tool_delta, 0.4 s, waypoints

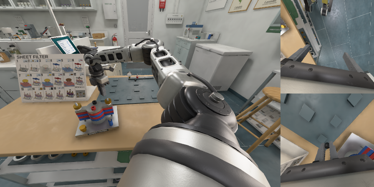R -229 336 465, 0 100 0, 83 0 -56, 15. L -429 39 -113, 0 100 0, -47 0 -88, 110. Base. Head -62 36. Camera 1210, 0 59 81, 100 0 0

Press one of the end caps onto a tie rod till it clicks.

R410528437499500444485 L500500500 B500500500
